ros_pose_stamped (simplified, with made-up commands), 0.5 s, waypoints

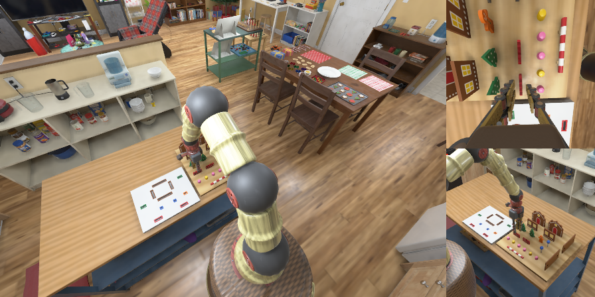R 594 -57 943, 0 -1 -100, -100 6 0, 26. Base. Camera 41 147 1846, 50 -36 -78, -58 -81 0
pose: {position: {x: 0.5937, y: -0.0567, z: 0.9432}, orientation: {x: 0.685, y: -0.728, z: 0.004, w: 0.003}}
gripper: {position: 0.0261}
base: {forward: 0.0000, left: 0.0000, turn_left: 0.000}

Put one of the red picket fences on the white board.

pose: {position: {x: 0.5942, y: -0.0541, z: 0.9023}, orientation: {x: 0.682, y: -0.731, z: 0.000, w: -0.005}}
gripper: {position: 0.0121}
base: {forward: -0.0001, left: -0.0002, turn_left: 0.000}
